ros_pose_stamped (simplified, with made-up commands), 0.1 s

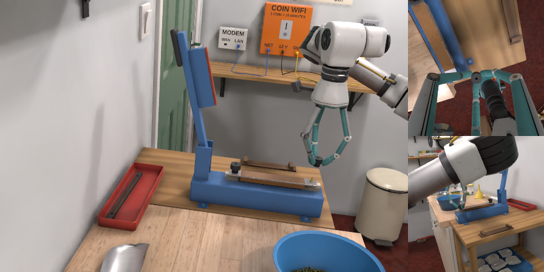R 407 83 106, 0 0 -100, -65 -76 0, 19, tips 0 -16 199, 14 8 199, -14 8 199. Camera 439 1080 545, 23 -89 -39, -96 -28 8
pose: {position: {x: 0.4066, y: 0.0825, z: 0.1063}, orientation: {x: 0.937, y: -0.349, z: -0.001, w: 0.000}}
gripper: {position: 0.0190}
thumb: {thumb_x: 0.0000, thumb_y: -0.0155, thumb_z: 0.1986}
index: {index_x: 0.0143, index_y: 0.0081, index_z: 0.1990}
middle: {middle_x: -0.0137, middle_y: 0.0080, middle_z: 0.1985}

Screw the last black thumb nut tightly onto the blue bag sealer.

pose: {position: {x: 0.4130, y: 0.1169, z: 0.1104}, orientation: {x: 0.997, y: -0.073, z: -0.001, w: 0.000}}
gripper: {position: 0.0044}
thumb: {thumb_x: 0.0000, thumb_y: -0.0091, thumb_z: 0.1967}
index: {index_x: 0.0023, index_y: 0.0011, index_z: 0.1943}
middle: {middle_x: -0.0027, middle_y: 0.0030, middle_z: 0.1946}
